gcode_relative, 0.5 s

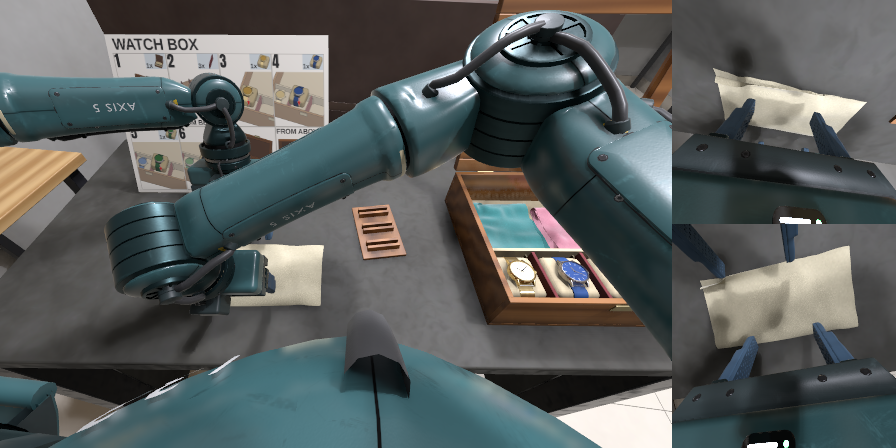R 301 169 54, 36 4 -93, 12 -99 0, 77. L 402 198 57, -29 -3 -96, 8 -100 1, 77. Base. Head 6 49. Camera 107 8 432, 66 7 -75, 10 -100 0

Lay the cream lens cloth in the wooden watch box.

T1 G91 G1 X2.1 Y8.4 Z-21.4 A-0.3 B-0.1 C-1.2 S79.4
T2 G91 G1 X-3.4 Y-13.7 Z-21.8 A0.4 B0.2 C0.8 S82.5
